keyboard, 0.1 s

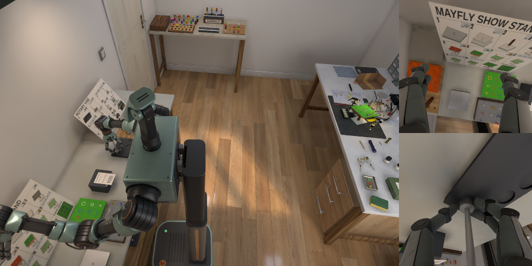R -583 1341 1021, 19 95 -23, 83 -3 56, 30, tips 0 -24 145, 12 24 147, -12 23 146. L -783 1060 339, -29 96 0, 1 0 100, 126, tips 0 75 145, 12 -74 147, -12 -74 147. Base. Camera 1384, 0 75 66, 100 0 0

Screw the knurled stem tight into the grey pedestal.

R> s1 q12 z2
